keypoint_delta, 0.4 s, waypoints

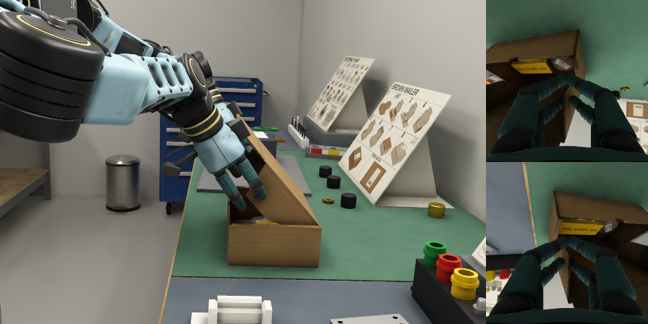R 19 239 811, 50 82 29, -29 -16 94, 0, tips 18 -5 131, 19 8 131, -19 5 131, -19 -11 131. L 12 241 1019, 52 82 -26, 23 16 96, 0, tips 19 6 131, 19 -7 130, -19 -6 131, -19 10 131. Base. Camera 357, 1 22 98, 100 -4 0

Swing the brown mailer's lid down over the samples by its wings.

R492512494508494501508494501t500502499i500496498m500495498r500507497 L491512505515497526502490475t500516500i500485501m500485500r500511500 B500500500
